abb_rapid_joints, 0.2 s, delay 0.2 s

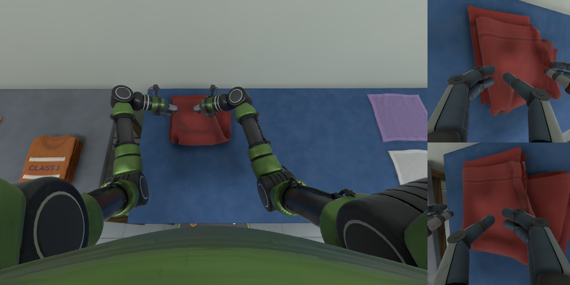R joints -16 14 80 59 -69 84, 593 51 905, 30 35 -89, 12 -94 -33, 12, tips 0 -15 145, 12 14 146, -12 15 147. L joints 14 13 81 62 -96 70, 593 191 906, 30 -34 -89, -12 -94 32, 13, tips 0 16 146, 12 -15 147, -12 -14 146. Torso joints 711. Base. Head 0 66. Camera 94 1 1693, 40 0 -92, 0 -100 0
T_ROB_R: MoveAbsJ [-15.7,13.7,79.8,58.5,-69.3,84.4], vmax, fine, tool0;
T_ROB_R: g_MoveTo 12.4;
T_ROB_R: Set_thumb [0.0,-15.2,145.1];
T_ROB_R: Set_index [11.5,14.0,146.2];
T_ROB_R: Set_middle [-11.5,14.7,146.7];
T_ROB_L: MoveAbsJ [14.0,13.2,81.0,61.9,-95.5,70.1], vmax, fine, tool0;
T_ROB_L: g_MoveTo 13.2;
T_ROB_L: Set_thumb [0.0,15.9,145.6];
T_ROB_L: Set_index [11.5,-14.6,146.7];
T_ROB_L: Set_middle [-11.5,-14.3,146.4];
Set_torso [711.0];
Set_base [0.0,0.0,0.0];
Set_head [0.1,66.1];

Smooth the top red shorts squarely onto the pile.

T_ROB_R: MoveAbsJ [-16.5,18.0,74.1,58.1,-69.7,86.8], vmax, fine, tool0;
T_ROB_R: g_MoveTo 12.6;
T_ROB_R: Set_thumb [0.0,-15.4,145.2];
T_ROB_R: Set_index [11.5,14.4,146.3];
T_ROB_R: Set_middle [-11.5,15.1,146.3];
T_ROB_L: MoveAbsJ [12.9,16.3,76.7,61.2,-94.8,73.1], vmax, fine, tool0;
T_ROB_L: g_MoveTo 12.9;
T_ROB_L: Set_thumb [0.0,15.8,145.2];
T_ROB_L: Set_index [11.5,-14.9,146.5];
T_ROB_L: Set_middle [-11.5,-14.5,146.2];
Set_base [-0.1,-0.2,0.0];
Set_head [-0.1,66.1];
